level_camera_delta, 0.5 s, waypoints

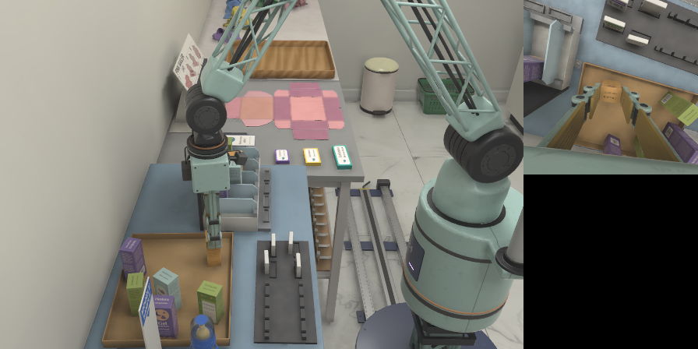R -115 821 950, 0 100 0, 16 0 -99, 45. Camera 914, 0 56 83, 100 0 0

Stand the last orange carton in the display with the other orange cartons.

R504470501500500500496
